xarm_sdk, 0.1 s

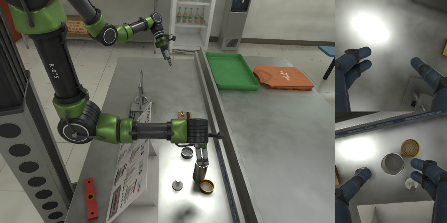R 514 -279 167, 27 -2 -96, -40 -91 -9, 64, tips 0 -41 146, 12 39 147, -12 40 147. L 621 399 233, 35 -5 -94, -12 -99 0, 63, tips 0 41 145, 12 -39 147, -12 -39 147. Base. Camera 144 -761 853, 30 71 -63, 93 -35 5
right.set_servo_cartesian([513.9, -278.6, 167.0, -174.4, -15.0, -25.2])
right.set_gripper_position(428)
right.move_thumb(0.0, -41.4, 145.8)
right.move_index(11.5, 38.9, 146.9)
right.move_middle(-11.5, 39.6, 146.8)
left.set_servo_cartesian([620.6, 399.0, 232.8, 179.9, -20.7, -7.1])
left.set_gripper_position(426)
left.move_thumb(0.0, 40.8, 145.5)
left.move_index(11.5, -39.5, 146.5)
left.move_middle(-11.5, -39.5, 146.5)
base.move(0.0, 0.0, 0.0)

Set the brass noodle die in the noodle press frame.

right.set_servo_cartesian([529.3, -309.3, 151.2, -173.1, -12.0, -36.0])
right.set_gripper_position(466)
right.move_thumb(0.0, -43.7, 145.7)
right.move_index(11.5, 42.6, 146.8)
right.move_middle(-11.5, 42.6, 146.7)
left.set_servo_cartesian([620.8, 398.9, 232.9, 179.9, -20.7, -7.1])
left.set_gripper_position(427)
left.move_index(11.5, -39.8, 146.6)
left.move_middle(-11.5, -39.8, 146.6)
base.move(-0.1, 0.0, 0.0)
